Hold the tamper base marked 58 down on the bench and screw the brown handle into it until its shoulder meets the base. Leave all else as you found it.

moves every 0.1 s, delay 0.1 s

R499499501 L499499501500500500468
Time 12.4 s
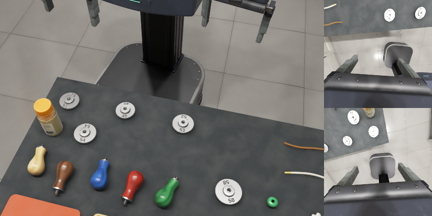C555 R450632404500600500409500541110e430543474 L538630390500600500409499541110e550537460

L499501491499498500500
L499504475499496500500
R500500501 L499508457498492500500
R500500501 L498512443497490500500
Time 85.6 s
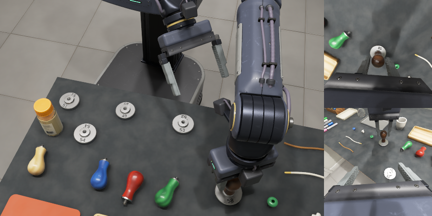C555 R522650369533564431409501458110e476565466 L535665319500600500595500530048e545596396

hold
L500492502
L500480502
L499466505500500500522
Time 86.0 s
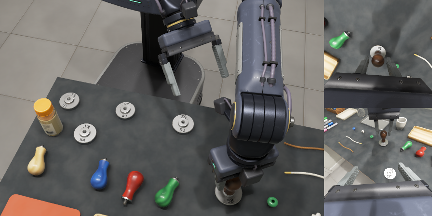C555 R522650369533564431409501458110e476565466 L535662319500600500595500530048e545595396

L499455511
L499450519500500500540e512468515
L499451527500500500540e518464521
L498459528500500500540
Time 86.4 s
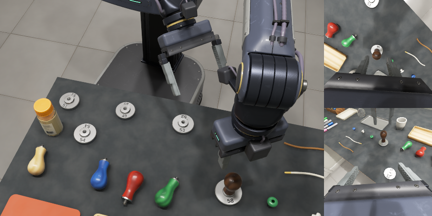C555 R522650369533564431409501458110e476564466 L535642325500600500595500530048e550581403

L498474524500500500540
L498486517500500500540
L499494508501500500540
L499498503501500500540
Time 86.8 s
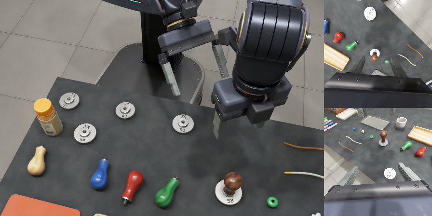C555 R522650369533564431409501458110e476565466 L535635332500600500595500530084e553573409

hold
hold
hold
hold
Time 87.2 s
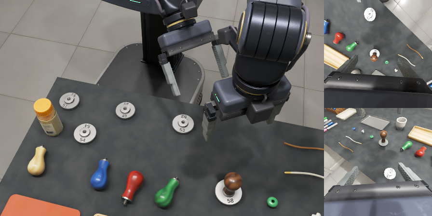C555 R522650369533564431409501458110e476565466 L534635332500600500595500530109e553573408

hold
hold
hold
hold
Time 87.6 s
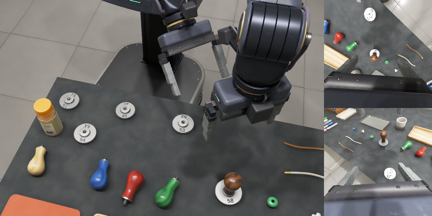C555 R522650369533564431409501458110e476565466 L534635332500600501595500530109e553573408

hold
hold
hold
hold
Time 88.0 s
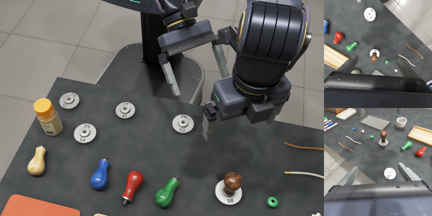C555 R522650369533564431409501458110e476565466 L534635332500600501595500530109e553573408

done
